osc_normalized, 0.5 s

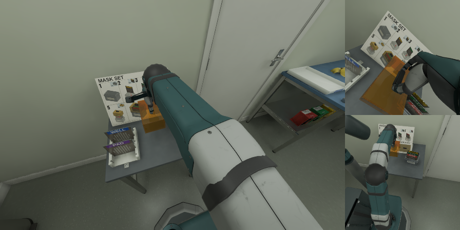R -14 631 244, -7 -1 -100, 1 100 -1, 28, tips 15 16 124, 16 75 125, 6 45 63. Base. Head 71 50. Camera -37 246 626, 21 61 -77, 95 -33 0

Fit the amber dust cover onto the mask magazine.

[-0.002, 0.000, 0.001, 0.000, 0.000, 0.000, 0.72, 0.000, 0.000, 0.000, 0.000, 0.000, 0.000, 0.000, 0.000, 0.000, 0.597, 0.028, 0.155, 0.000, 0.000]
